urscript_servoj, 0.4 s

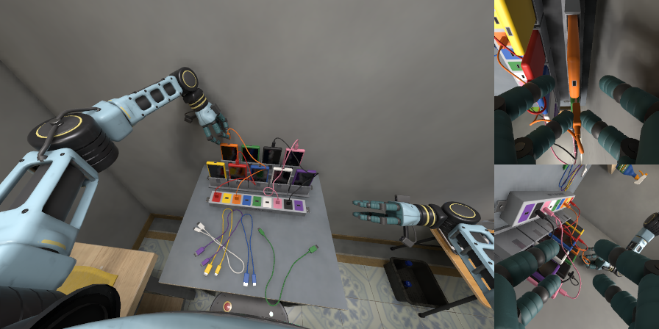R joints -1 53 0 79 131 -92 -135, 411 -311 160, 9 97 -21, -58 22 78, 30, tips 19 -23 131, 19 23 131, -19 23 131, -19 -23 131. L joints 91 31 -90 52 115 -79 -161, 623 164 238, 3 -45 -89, 100 0 3, 38, tips 19 27 131, 19 -27 131, -19 -9 130, -19 10 130. Torso joints 759. Base. Camera 132 9 637, 66 8 -75, 13 -99 0
servoj([-0.0131, 0.9247, 0.0045, 1.3755, 2.2914, -1.6094, -2.3522]) # right
rq_move(187) # right
set_thumb([0.019, -0.023, 0.131]) # right
set_index([0.019, 0.023, 0.131]) # right
set_middle([-0.019, 0.023, 0.131]) # right
set_ring([-0.019, -0.023, 0.131]) # right
servoj([1.5892, 0.5336, -1.5757, 0.9144, 2.0073, -1.3841, -2.8065]) # left
rq_move(169) # left
set_thumb([0.019, 0.027, 0.131]) # left
set_index([0.019, -0.027, 0.131]) # left
set_middle([-0.019, -0.009, 0.130]) # left
set_ring([-0.019, 0.010, 0.130]) # left
set_torso([0.759])
set_base([0.000, 0.000, 0.0000])

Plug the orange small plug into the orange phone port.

servoj([-0.0192, 0.9402, 0.0104, 1.3944, 2.3066, -1.6025, -2.3383]) # right
set_middle([-0.019, 0.024, 0.131]) # right
set_ring([-0.019, -0.024, 0.131]) # right
servoj([1.6030, 0.5353, -1.5771, 0.9177, 2.0120, -1.3934, -2.7998]) # left
set_middle([-0.019, 0.010, 0.120]) # left
set_ring([-0.019, -0.010, 0.120]) # left
set_torso([0.741])
